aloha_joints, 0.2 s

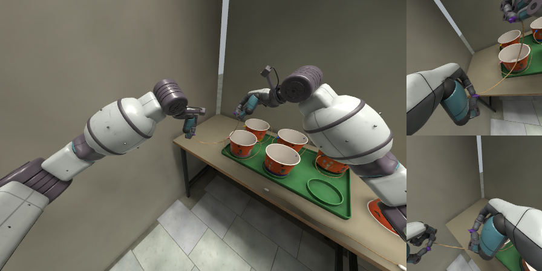R joints 80 45 -31 115 60 -80 71, 755 -143 1148, 7 61 -79, 99 -17 -4, 0, tips 26 44 133, 28 68 135, 9 56 79. L joints 92 35 -55 113 45 -92 50, 743 56 1057, 4 0 -100, -98 19 -4, 0, tips 24 -43 133, 28 -68 135, 9 -56 79. Torso joints 442. Base. Head 0 35. Camera 222 0 1415, 82 0 -57, 0 -100 0
[1.604, 0.613, -0.961, 1.980, 0.785, -1.609, 0.866, 0.00, 0.024, -0.043, 0.133, 0.028, -0.068, 0.135, 0.009, -0.056, 0.079, 1.395, 0.783, -0.547, 2.000, 1.048, -1.390, 1.243, 0.00, 0.026, 0.044, 0.133, 0.028, 0.068, 0.135, 0.009, 0.056, 0.079, 0.442, 0.000, 0.000, 0.000, 0.002, 0.610]

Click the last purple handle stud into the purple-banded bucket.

[1.495, 0.708, -0.837, 2.004, 0.859, -1.515, 0.958, 0.00, 0.025, -0.052, 0.129, 0.028, -0.061, 0.131, 0.009, -0.056, 0.079, 1.390, 0.782, -0.642, 2.014, 0.987, -1.420, 1.119, 0.00, 0.026, 0.052, 0.129, 0.029, 0.061, 0.132, 0.009, 0.055, 0.080, 0.442, 0.000, 0.000, 0.000, 0.001, 0.610]
